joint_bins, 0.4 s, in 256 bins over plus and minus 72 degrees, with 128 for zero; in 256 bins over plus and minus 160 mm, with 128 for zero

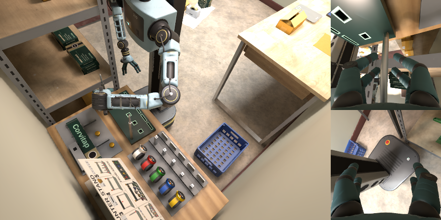R joints -23 52 -62 88 123 -8 5, 63 -168 591, 6 61 -79, 63 -64 -45, 112, tips 19 -66 131, 19 66 131, -19 66 131, -19 -66 131. L joints 43 57 -49 98 111 -88 -171, 407 178 951, -30 -63 -71, 92 -40 -4, 32, tips 18 23 131, 19 -25 131, -19 -21 130, -19 21 130. Torso joints 726. Base. Camera 589 856 1880, -36 -39 -85, -82 57 9

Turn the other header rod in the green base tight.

128 128 128 128 128 128 128 255 128 128 128 128 128 128 128 128 128 128 128 128 133 130 132 132 132 123 135 70 129 128 128 128 128 128 128 127 128 128 129 128 128 128 128 128
